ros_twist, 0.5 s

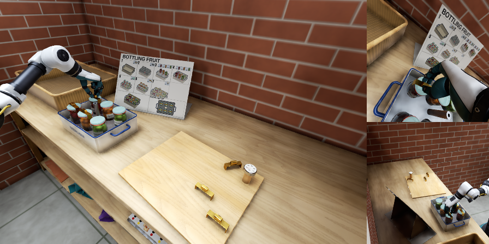R 759 -209 136, 1 0 -100, 91 -41 0, 7, tips 14 35 124, 24 56 126, 7 58 125, -10 43 56, -22 42 51. Base. Camera 113 -812 525, 80 20 -56, 26 -96 4

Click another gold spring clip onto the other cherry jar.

twist: {linear: {x: 0.000, y: 0.000, z: 0.000}, angular: {x: 0.00, y: 0.00, z: 0.00}}
gripper: {position: 0.020}
thumb: {thumb_x: -0.003, thumb_y: -0.043, thumb_z: 0.010}
index: {index_x: 0.004, index_y: 0.032, index_z: 0.005}
middle: {middle_x: -0.001, middle_y: 0.027, middle_z: 0.007}
ring: {ring_x: 0.000, ring_y: -0.004, ring_z: 0.009}
little: {little_x: 0.001, little_y: -0.005, little_z: 0.006}
cmd_vel: {linear: {x: 0.000, y: 0.000}, angular: {z: 0.000}}
